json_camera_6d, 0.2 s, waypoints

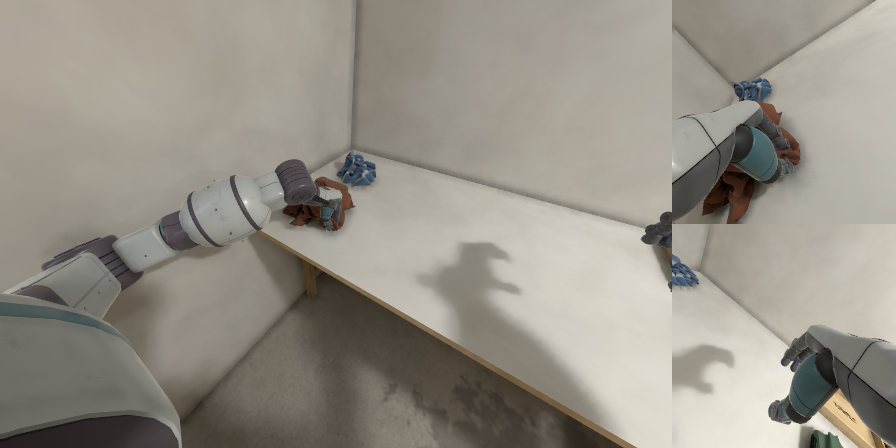R 565 60 387, 9 58 81, 33 -79 52, 68, tips 21 14 153, 30 103 155, 6 103 155. L -15 -4 767, 4 73 69, -45 63 -63, 1, tips 21 -44 154, 30 -66 155, 6 -64 154. Base. Head 35 40. Camera 513, 0 -77 -64
{"right": {"position": [0.565, 0.060, 0.387], "rotation": [-0.941, -0.217, 0.260, 0.326, -0.787, 0.524], "gripper": 0.068, "thumb": [0.021, 0.014, 0.153], "index": [0.030, 0.103, 0.155], "middle": [0.006, 0.103, 0.155]}, "left": {"position": [-0.015, -0.004, 0.767], "rotation": [0.890, 0.284, -0.357, -0.454, 0.627, -0.633], "gripper": 0.001, "thumb": [0.021, -0.044, 0.154], "index": [0.030, -0.066, 0.155], "middle": [0.006, -0.064, 0.154]}, "base": [0.000, 0.000, 0.000], "head": [0.612, 0.698]}

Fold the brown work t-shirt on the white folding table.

{"right": {"position": [0.565, 0.060, 0.388], "rotation": [-0.941, -0.217, 0.260, 0.326, -0.787, 0.524], "gripper": 0.068, "thumb": [0.021, 0.014, 0.153], "index": [0.030, 0.103, 0.155], "middle": [0.006, 0.103, 0.155]}, "left": {"position": [-0.015, -0.002, 0.770], "rotation": [0.890, 0.284, -0.356, -0.454, 0.625, -0.635], "gripper": 0.000, "thumb": [0.025, -0.081, 0.137], "index": [0.028, -0.041, 0.143], "middle": [0.007, -0.055, 0.149]}, "base": [0.000, 0.000, 0.000], "head": [0.612, 0.698]}
